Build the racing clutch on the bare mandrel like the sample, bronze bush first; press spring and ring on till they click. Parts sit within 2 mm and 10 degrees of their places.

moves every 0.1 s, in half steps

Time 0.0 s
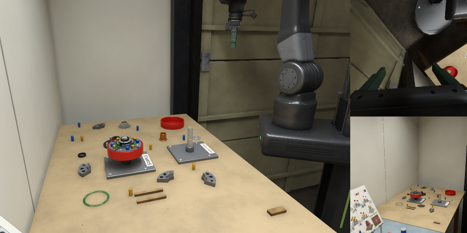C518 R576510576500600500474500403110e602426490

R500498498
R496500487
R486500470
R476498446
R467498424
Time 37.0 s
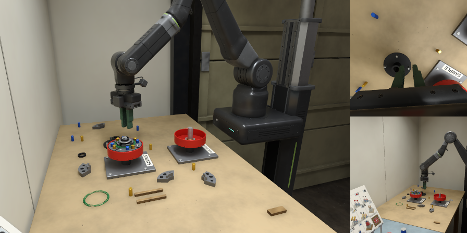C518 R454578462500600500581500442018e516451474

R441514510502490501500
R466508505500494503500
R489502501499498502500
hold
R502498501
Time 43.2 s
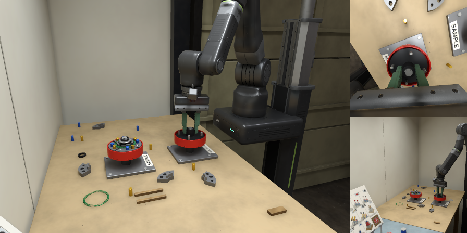C518 R514576445500600500400500494029e551435466

R500514503
hold
hold
hold
R502500501500500500513
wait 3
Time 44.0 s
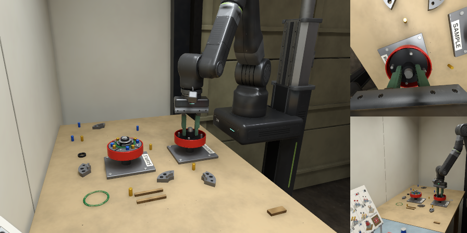C518 R514578445500600500400500494041e550436465

hold
hold
R502488501
R502470501
R498454499500498500500
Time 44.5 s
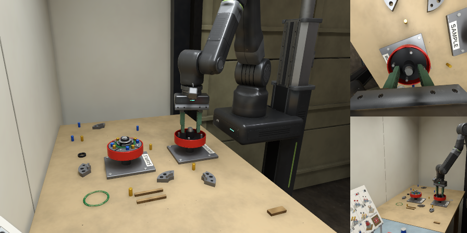C518 R514573445500600500400500494042e552435467

R495442490500494500500
R488452474500486500500
R478478452500476500500
R473502437500470500500
R471512433500468500500
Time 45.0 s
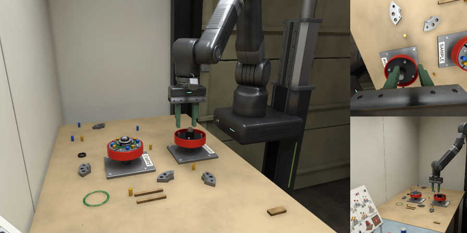C518 R509567433500600500403500474042e554434468

R470520434500466500500
R470526434500466500500
R471532435499468502500
R473538434499468502500
R471540435500468500500
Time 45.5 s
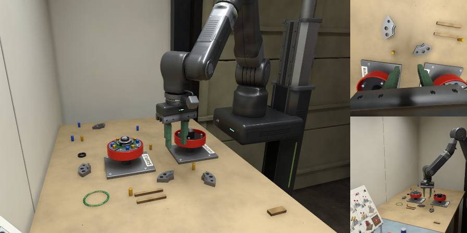C518 R500576414500600501416500445042e546444453

R472538438498468499500
R477532451497474500500
R485522466499482502500
R493510481499490502500
R498504493
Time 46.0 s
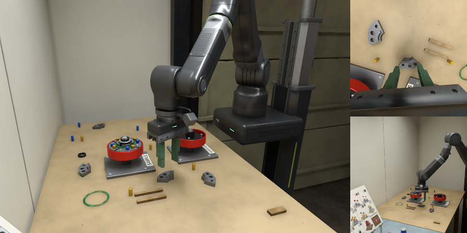C518 R496582403500600500428500431042e541453443

hold
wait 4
R502496504500498500500
hold
R500498503500500500500
R502498501
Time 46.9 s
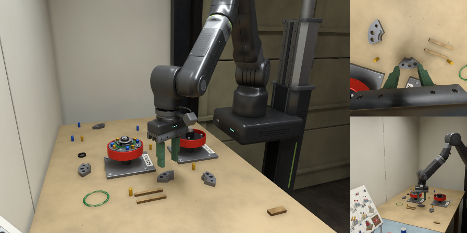C518 R495582404500600500428500430042e541453443

hold
R502500501
R500516503
R499534502
R500540500500502500500
R502532501
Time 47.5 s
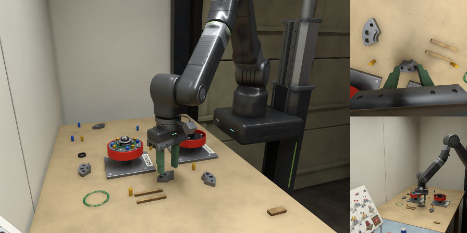C518 R495589403500600500428500431042e539457440

R502516504
R500504503
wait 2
R502498501500500500460
R502498501500500500460
R502498501500500500460
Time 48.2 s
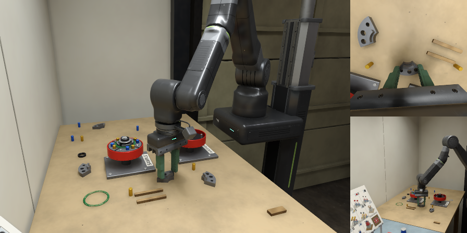C518 R495591403500600500427500431042e538458439

hold
R500498503500500500473
hold
R500494503
R503478503
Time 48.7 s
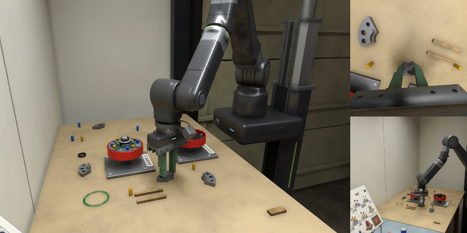C518 R495591403500600501427500431026e538458439

R502456504
R505436515499502502500
R511426530500506500500
R519426554500514500500
R525434575500520500500
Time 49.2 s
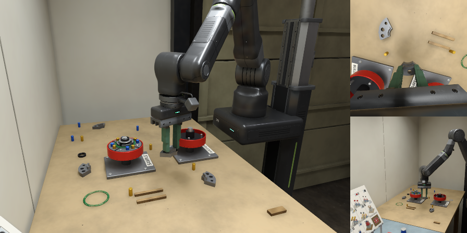C518 R498575410500600500424500435026e544446450

R529442586500522500500
R530448590500524500500
R534464595501526498500
R534478601501526498500
R534490601500526500500
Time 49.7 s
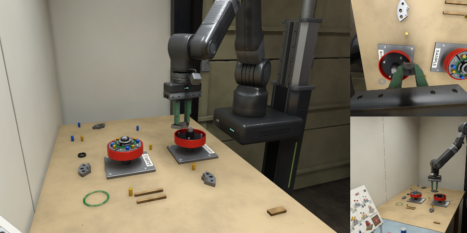C518 R507563438500600500410500457026e554433470

R532498594500524500500
R525504572501518498500
R516506549501512498500
R507504525502506501500
hold
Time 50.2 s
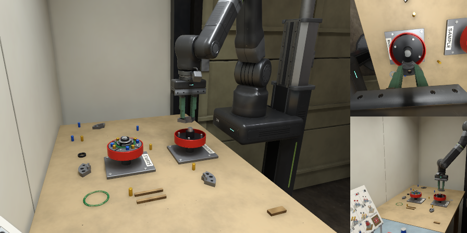C518 R512564452500600500405500469026e558429478

hold
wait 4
R500500500
hold
hold
hold
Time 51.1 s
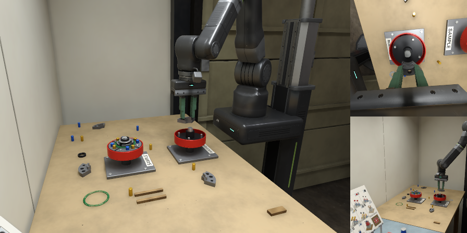C518 R511564452500600500405500469026e557429478

R502514501
R502530501
R500532500
R500524500
R502514501
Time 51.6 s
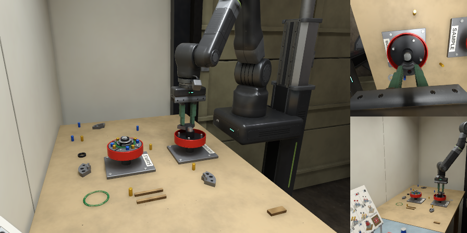C518 R511571452500600500405500469026e553432473

R502510501
R502510501500498500500
R502512501
R502514501
R502514501
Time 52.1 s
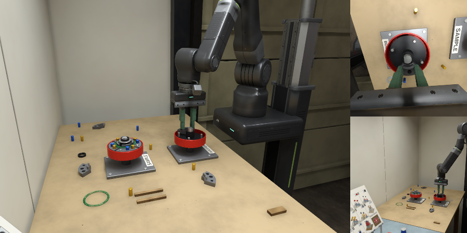C518 R512574452500600500405500468026e551434470

R500508503
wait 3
R502500501500500500510
R502500501500500500508
hold
hold
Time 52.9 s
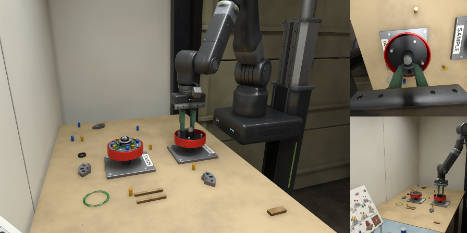C518 R512576452500600500405500468032e550434469

hold
hold
R500488500
R500466500
R505454488500490500500
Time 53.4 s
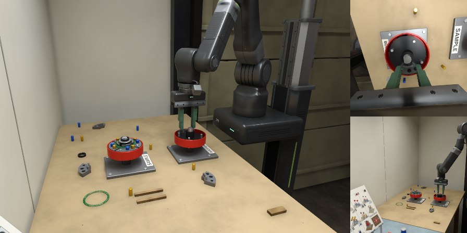C518 R511574451500600500405500468034e552433472

R510454464500468500500
R514468438500448500500
R519490421500434500500
R520510414500426500500
R521520412498424499500
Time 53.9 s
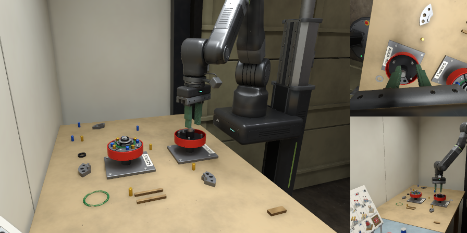C518 R516567434499600501433500426034e557433468

R522528411498424499500
R522538411500424500500
R521546412500426500500
R518548415498428499500
R516542429498438499500
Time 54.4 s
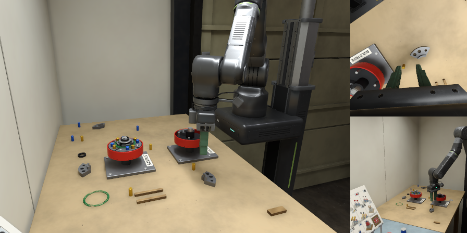C518 R521576411500600501492501400034e557443448

R512530450497456500500
R509516471497474500500
R504506490
R500500500500498500500
hold
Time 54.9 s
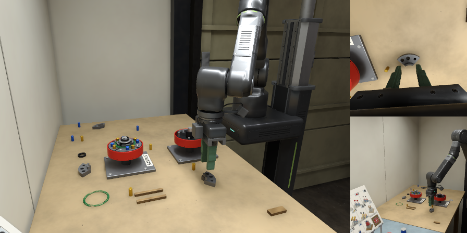C518 R523583401500600500522500402034e557447442

hold
R502518501500500500507
R500536503
R499540502
R500532503
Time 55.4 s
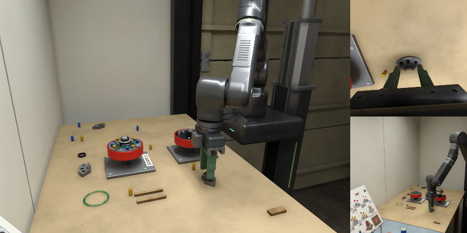C518 R523590401500600501522501403041e555451438

R502516501
R502504501
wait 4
R500498503500500500460
hold
hold
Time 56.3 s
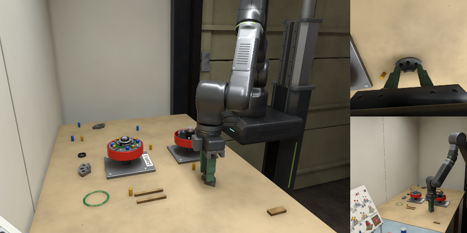C518 R523591401500600501522501403029e554453436

hold
hold
hold
R502488501
R502470501
R501450508
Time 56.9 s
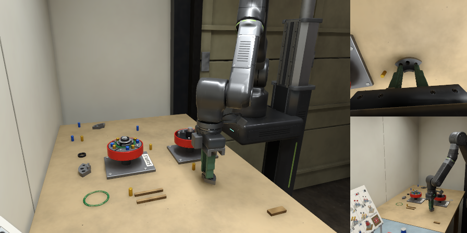C518 R523590401500600500522501403026e555451438

R500434518498498499500
R498430536
R497434561500496500500
R496438578502494501500
R495442585
